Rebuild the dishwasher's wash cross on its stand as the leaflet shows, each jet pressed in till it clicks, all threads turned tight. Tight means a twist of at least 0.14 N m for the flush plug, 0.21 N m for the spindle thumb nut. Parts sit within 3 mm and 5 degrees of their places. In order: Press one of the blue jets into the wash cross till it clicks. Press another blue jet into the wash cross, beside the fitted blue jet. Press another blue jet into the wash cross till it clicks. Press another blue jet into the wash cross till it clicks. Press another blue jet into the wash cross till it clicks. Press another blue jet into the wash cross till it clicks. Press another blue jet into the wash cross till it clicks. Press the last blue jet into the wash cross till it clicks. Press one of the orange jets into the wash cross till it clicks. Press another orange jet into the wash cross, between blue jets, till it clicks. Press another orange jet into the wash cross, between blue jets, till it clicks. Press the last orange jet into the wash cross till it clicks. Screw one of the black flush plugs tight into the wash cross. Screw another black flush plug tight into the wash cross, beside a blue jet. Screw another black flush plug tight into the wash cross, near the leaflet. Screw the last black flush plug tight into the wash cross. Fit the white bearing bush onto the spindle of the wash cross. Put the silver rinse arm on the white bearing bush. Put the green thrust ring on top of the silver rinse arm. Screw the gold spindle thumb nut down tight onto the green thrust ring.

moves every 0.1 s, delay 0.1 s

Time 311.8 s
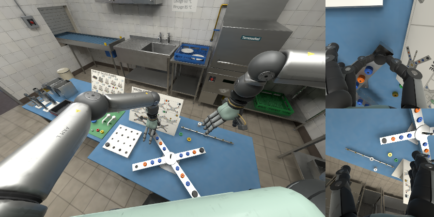C547 R569610325500600500401500489126t500425645i523574647m500574647r477574647e627522283 L481674353495600492544510589022t500521644i523414641m500482646r477415642e439565313 E493547

hold
Lt500489497m500516494
L501498497t500496499i500499499m500506498r500499500
Lt500501500i500497498m500499500
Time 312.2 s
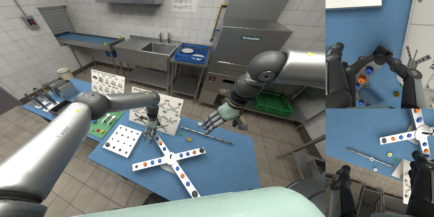C547 R570610325500600500401500489126t500425645i523574647m500574647r477574647e627522283 L481674353495600492544509589022t500522645i523420644m500482646r477419644e439565313 E493547

hold
Lt500496499i500479486m500506499r500480486
Lt500484495i500484490m500522491r500484489
L500500498t500474489i500494496m500536481r500493495
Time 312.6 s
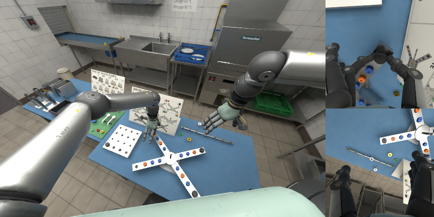C547 R570610325500600500401500489126t500425645i523574647m500574647r477574647e627522283 L482673353495600492545509589024t500523645i523408637m500481646r477409638e439565313 E493547

Lt500471486i500507504m500539477r500507504
L500499498500502500500i500507505r500507504
L500499497500512500500t500473487i500507504r500507504
L500499497500522500500i500507504r500506503
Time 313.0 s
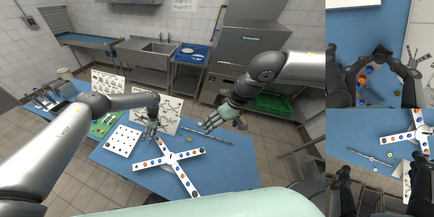C547 R570611325500600500401500489126t500425645i523574647m500574647r477574647e627522283 L482674353495600492551509585021t500521644i523411639m500482646r477412639e440564313 E493547

L500499497500527500500i500507504
L499499497500527499500i500506503r500504503
L498499498500518499500i500505503m500539477r500503502
L497499500t500474488i500505503r500504502
